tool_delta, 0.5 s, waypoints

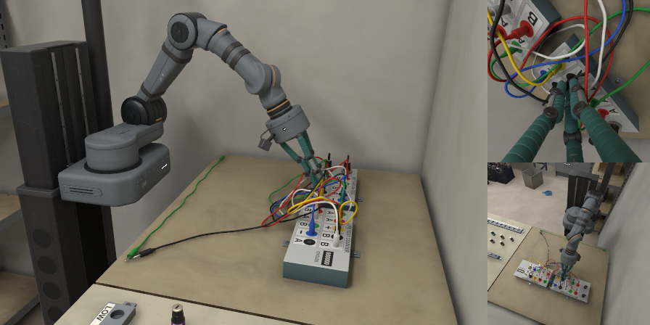R 198 446 1029, 51 85 -14, -83 53 20, 8. Base. Camera 1340, 0 36 93, 100 -1 0

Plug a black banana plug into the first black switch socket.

R500500500500500500515 B500500500
